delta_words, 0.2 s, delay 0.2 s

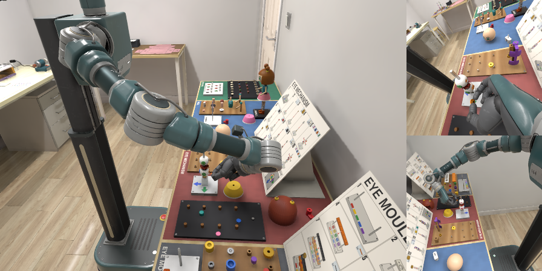R 9 535 627, -80 60 -7, 16 32 93, 2, tips 18 34 106, 18 57 108, 7 44 67, -10 41 60, -22 41 54. Base. Camera 615, -2 52 85, 100 4 0

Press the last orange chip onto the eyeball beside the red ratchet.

R right 7 up 23 away 35 tipnear 7 cw 5 tipleft 16 close 2t499502499i500497498m500500500r500500500l500500500 B500500500
